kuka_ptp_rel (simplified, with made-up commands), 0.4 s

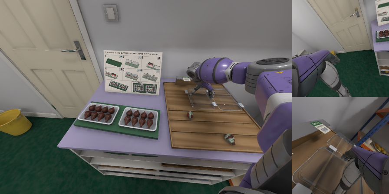R joints 106 75 -101 67 64 -87 126, 382 -651 822, 0 0 -100, -61 -80 0, 96, tips 15 -19 119, 21 109 123, 4 109 124, -13 108 121. L joints 31 67 54 115 79 -113 7, 349 471 1112, 0 0 -100, -100 0 0, 96, tips 15 12 123, 21 -106 124, 4 -106 125, -13 -107 122. Torso joints 396. Base. Head -34 42. Camera 166 -47 1282, 61 -42 -67, -56 -83 0

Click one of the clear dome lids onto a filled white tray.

R: PTP_REL {A1 3.23, A2 2.30, A3 2.13, A4 3.07, A5 -1.65, A6 -4.79, A7 -1.61}
L: PTP_REL {A1 -0.02, A2 -0.07, A3 0.07, A4 -0.10, A5 -0.05, A6 -0.02, A7 -0.16}
